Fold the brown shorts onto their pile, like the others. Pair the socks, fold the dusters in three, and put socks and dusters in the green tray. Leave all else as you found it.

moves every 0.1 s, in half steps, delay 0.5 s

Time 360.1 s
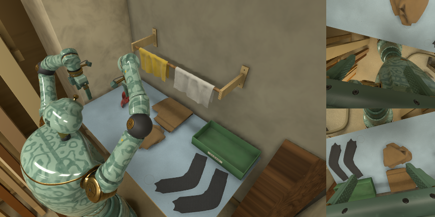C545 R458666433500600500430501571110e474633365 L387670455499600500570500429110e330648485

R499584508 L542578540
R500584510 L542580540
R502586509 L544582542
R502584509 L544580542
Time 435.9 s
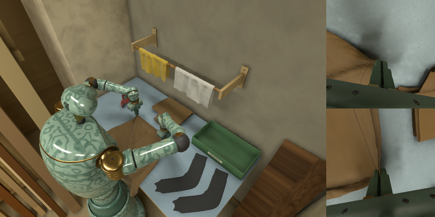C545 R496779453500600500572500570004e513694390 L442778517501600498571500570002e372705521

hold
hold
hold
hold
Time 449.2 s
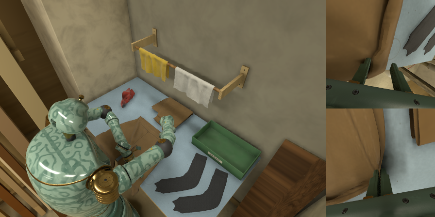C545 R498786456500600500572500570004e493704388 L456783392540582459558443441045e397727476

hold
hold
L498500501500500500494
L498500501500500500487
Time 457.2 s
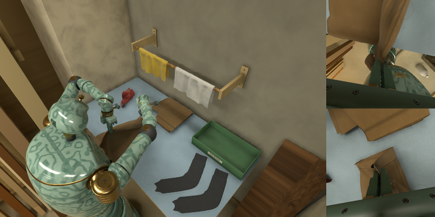C545 R461757490500597526558521421004e474695404 L410738442494597477571488431004e356684500

R506498495500502500500 L503498498500502500500 B500500503
R511498488500504500500 L508498494500504500500 B500501506
R518500483500504500500 L511500491500504500500 B501502510
R525500480500506500500 L514500489500504500500 B501503513
R528500478500506500500 L518500488500506500500 B501503516
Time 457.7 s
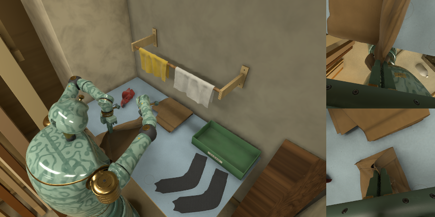C545 R461757490500597526558521421004e474695404 L410738442494597477571488431004e356684500

R532498472500508500500 L520498487500508500500 B501503518
R535498467500508500500 L522498483500508500500 B502504520
R538498467500508500500 L523498481500508500500 B502504521
R538500467500508500500 L525500483500508500500 B502504522
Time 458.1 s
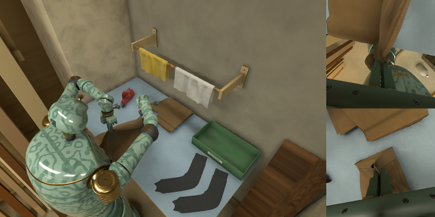C545 R462757489500597526557521421004e476695404 L410738442494597477571488431004e356684499

R539498466500510500500 L525500483500510500500 B501504523
R541498465500510500500 L526498482500510500500 B501505523
R538498467500508500500 L525498483500508500500 B501504522
R535498470500508500500 L522498485502506499500 B502504520
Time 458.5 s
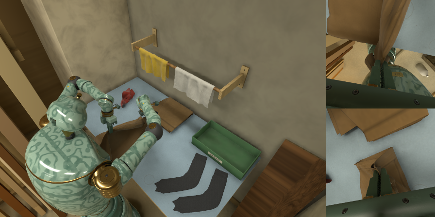C545 R462757489500597526557521421004e482694406 L410737442494597477571488430004e356684499

R532498472500508500500 L520500487502506499500 B502503518
R527500476500506500500 L517498486500506500500 B501503515
R522500480500504500500 L514498489500506500500 B501502513
R516498485500504500500 L510498490500504500500 B501502510
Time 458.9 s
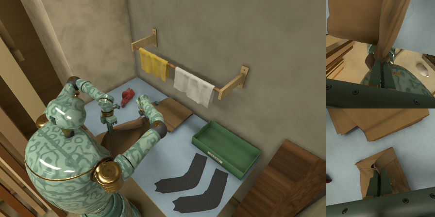C545 R461757489500597526557521421004e487693408 L410737442494597477571488430004e355684498

R511498491 L506500495500502500500 B500501506
R505500496
hold
hold
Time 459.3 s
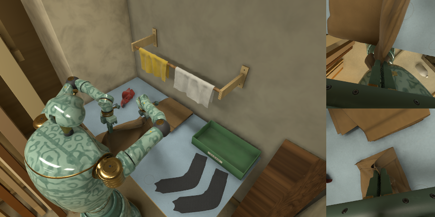C545 R461757490500597526558521421004e491692410 L410737442494597477571488431004e354683496

hold
L500498500
hold
hold
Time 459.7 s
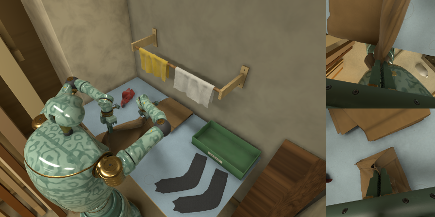C545 R461757489500597526558521421004e492692410 L410738442494597477571488431004e353683496

hold
hold
hold
hold
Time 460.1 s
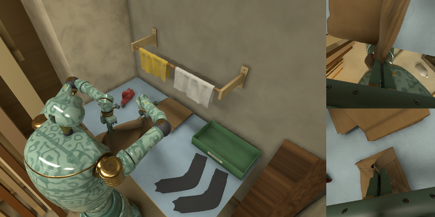C545 R461757489500597526558521421004e492692410 L410738442494597477571488431004e353683496

hold
R494500505501506502500 L491502507
R489502512502512503500 L481506518
R482506519504516505500 L471510528502500499500
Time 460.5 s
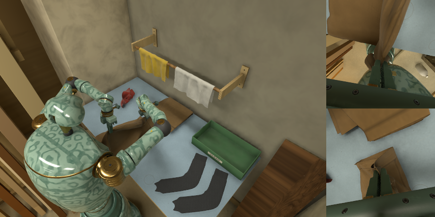C545 R461757489500597526558521421004e492692410 L410737442494597477571488431004e353683496

R479506522507520505500 L465512533
R479508522508522507500 L463516534502500499500
R479510522508524507500 L463518534502500499500
R480512523506524508500 L465520533
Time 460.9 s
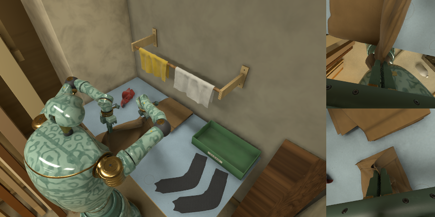C545 R461757490500596526555522420004e492692411 L409738443494597477571488431004e352683496

R480510523505522506500 L465520533502500499500
R481512521506522508500 L467522532502500496500
R481514521508524507500 L465524530502500496500
R482516519508524507500 L467526529499500496500
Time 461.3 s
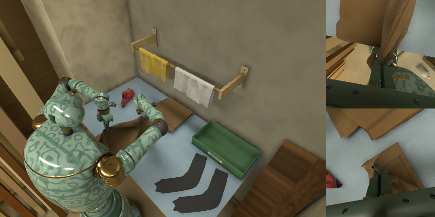C545 R456760495500595531539528413004e488696414 L401742451496597478571487431004e339685497

R482516519507522509500 L468528531498500494500
R483516521507522509500 L470530529499498493500
R485518520507524509500 L470532527501498494500
R485520517507524509500 L470534524501500494500
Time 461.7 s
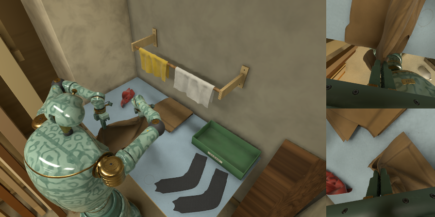C545 R452762500500594534522534408004e483699417 L394747458499598479571486431004e327687496

R487522516507524509500 L473534524499500493500
R487522516507524509500 L475536523499498493500
R486524514506524511500 L475540520499498493500
R488524514509524511500 L477542519501500492500
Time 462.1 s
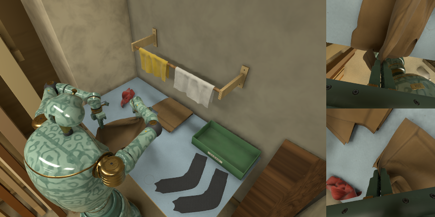C545 R448766505500592539504539408004e479704419 L387753464504597477570481431004e315691494

R490524513509524511500 L479544519501500492500
R493526511507524512500 L481544515498500491500
R495526509507524512500 L483546511498500491500
R493528508507524512500 L485548510501500492500
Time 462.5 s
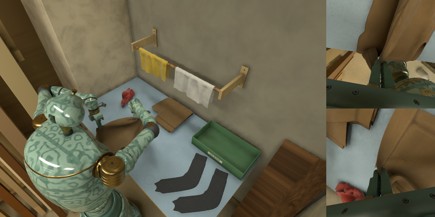C545 R445771508500591543487542410004e477708419 L382760468508597477570478432004e308694491

R495528507507524512500 L488546507501498492500
R498524504507520509500 L491538505499498493500
R500516503506514508500 L494528502501500494500
R501508502504508505500 L497514500
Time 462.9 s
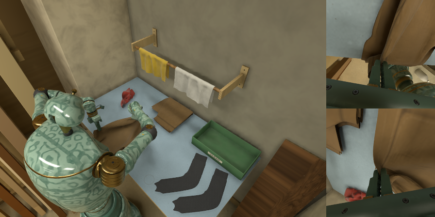C545 R443776510500588547467544416004e473713420 L378770472515596476568472432004e301697487

L499504498
hold
hold
hold
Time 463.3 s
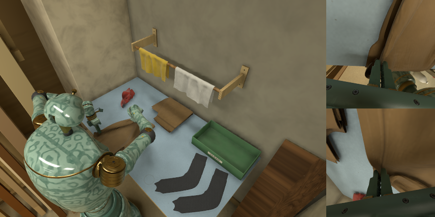C545 R442782512501586551451545425004e471719419 L376779474520595476567468433004e297701485

hold
hold
hold
hold
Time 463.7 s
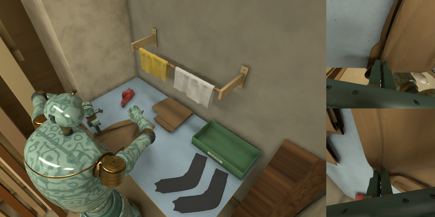C545 R442782512500586552449544427004e471720418 L376780474521595476567468432004e297701484

hold
hold
hold
hold
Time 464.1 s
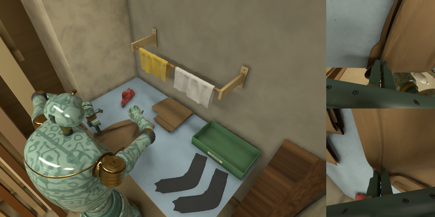C545 R442782512500586552449545427004e471720418 L376780474521595476567468432004e297701484

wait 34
R499502498 L500504500
R499504498 L499510498
R499506498 L499514498
L499514498
R502502499
R502502499
hold
hold
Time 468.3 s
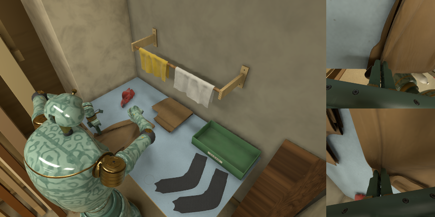C545 R442783512500586552449545427004e470720418 L376782474521595476567468432004e297702485

R500500500
R500500500500500500516 L500500500499500498515
R501496502 L498498501
R505488503500500500525 L495490504500500500522
R506468508 L491470507
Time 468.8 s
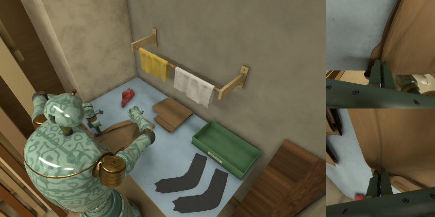C545 R442783512500586552449545427004e470721418 L376783474521595476567468433004e297702485

R510452510500500500507 L486452511500500500507
R510442510499498498500 L487442516500498500500
R509440505496494498506 L490440516498494501506
R508448497491486495500 L497446518498484504500
R510458487485478491505 L503454520498476507505
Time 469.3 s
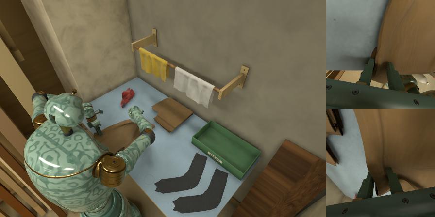C545 R443782512500586552449544426029e471719419 L375782474521595476566468433029e296701484

R514464479484472490500 L510460525497472510500
R517466473484472490505 L515464529497472510505
R521470465484472490500 L520468535496472508500
R523474458484472490506 L524470540496472508505
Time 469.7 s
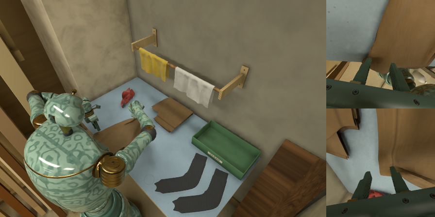C545 R445772514500586551451544425042e473714420 L373771477522595476568468434042e292698481

R525480452483472488500 L527474547499470508500e536488523
R526484449486474488500 L530480548499472508503e536488523
R522490454487478490500 L526488543498478507500e533492519
R516496462489484493500 L521494532498484504500
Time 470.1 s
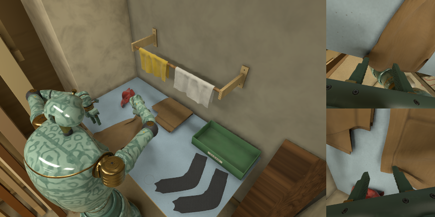C545 R448764510498591541469538413052e476706420 L374762483520596478581471449052e293695482

R508498478495492497500 L511498517
R503500490497496500503
hold
hold
